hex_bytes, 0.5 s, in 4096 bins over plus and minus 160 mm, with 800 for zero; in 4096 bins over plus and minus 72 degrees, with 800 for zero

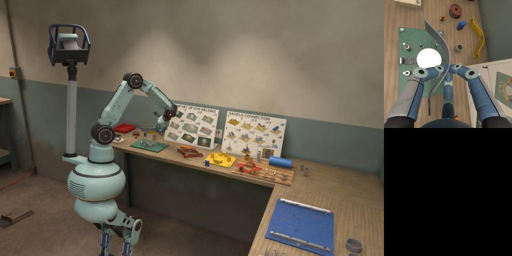R -235 707 2022, -43 74 51, 80 7 59, 0, tips 0 -9 146, 5 4 146, -5 4 146. Base. Camera 1685, 1 32 95, 100 -3 0

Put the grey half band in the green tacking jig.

7388219DF8147F2800D3E800800800800800800800800800800800800
